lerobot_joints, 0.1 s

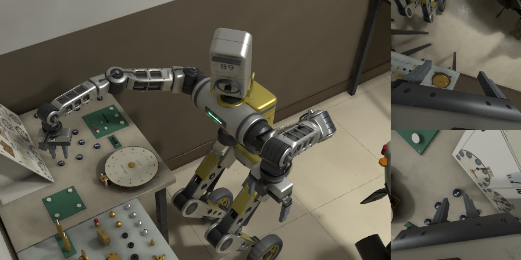R joints 104 27 -110 38 -71 92 -44, 604 -309 51, -1 1 -100, 80 -60 -1, 35. L joints 0 143 4 67 140 -111 -11, 325 466 334, 0 0 -100, 0 100 0, 110. Torso joints 233. Base. Camera 1021 1009 1469, -45 -55 -70, -78 62 1
{"right_j1.pos": 103.9, "right_j2.pos": 26.7, "right_j3.pos": -110.0, "right_j4.pos": 38.2, "right_j5.pos": -71.3, "right_j6.pos": 91.9, "right_j7.pos": -43.8, "right_grip.pos": 31, "left_j1.pos": 0.3, "left_j2.pos": 142.9, "left_j3.pos": 4.1, "left_j4.pos": 66.7, "left_j5.pos": 139.9, "left_j6.pos": -110.9, "left_j7.pos": -11.4, "left_grip.pos": 100, "t1.pos": 233.4, "forward.pos": 0.0, "left.pos": 0.0, "turn_left.pos": 0.0}

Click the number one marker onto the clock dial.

{"right_j1.pos": 102.3, "right_j2.pos": 26.3, "right_j3.pos": -109.9, "right_j4.pos": 37.4, "right_j5.pos": -72.0, "right_j6.pos": 90.4, "right_j7.pos": -47.6, "right_grip.pos": 31, "left_j1.pos": 0.2, "left_j2.pos": 142.9, "left_j3.pos": 4.1, "left_j4.pos": 66.7, "left_j5.pos": 139.9, "left_j6.pos": -110.9, "left_j7.pos": -11.4, "left_grip.pos": 100, "t1.pos": 233.4, "forward.pos": 0.0, "left.pos": 0.0, "turn_left.pos": 0.0}
